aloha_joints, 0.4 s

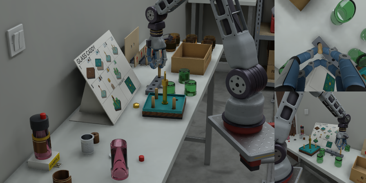R joints 64 19 110 0 52 -168, 530 -445 909, 0 0 -100, -24 97 0, 8, tips 19 -12 146, 18 12 146, -18 5 144, -18 -5 143. Torso joints 291. Base. Camera 1241 1464 1672, -28 -87 -40, -95 31 -2
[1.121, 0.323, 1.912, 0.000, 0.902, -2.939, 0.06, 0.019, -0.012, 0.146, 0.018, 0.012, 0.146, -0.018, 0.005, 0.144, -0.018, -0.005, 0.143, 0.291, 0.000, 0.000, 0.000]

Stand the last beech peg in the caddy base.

[1.063, 0.141, 2.057, 0.000, 0.938, -2.890, 0.00, 0.019, 0.005, 0.137, 0.018, -0.013, 0.133, -0.018, -0.012, 0.135, -0.018, 0.012, 0.134, 0.291, 0.000, 0.000, 0.000]
